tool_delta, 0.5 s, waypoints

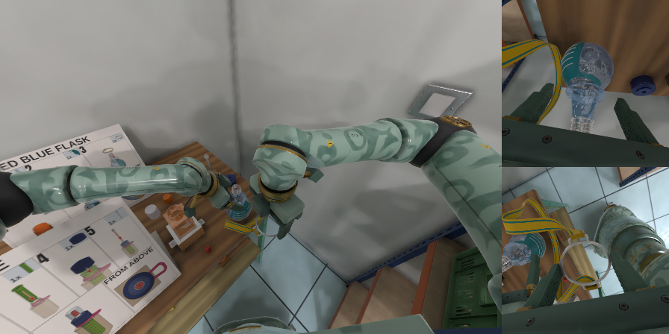R 47 373 194, 0 100 0, 57 0 -82, 71. L -63 473 329, 42 85 31, -56 -3 83, 90. Base. Camera 1392, 0 71 71, 100 0 0

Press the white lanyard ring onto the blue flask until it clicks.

R504406530500500500490 L540566419495520476480 B500500500
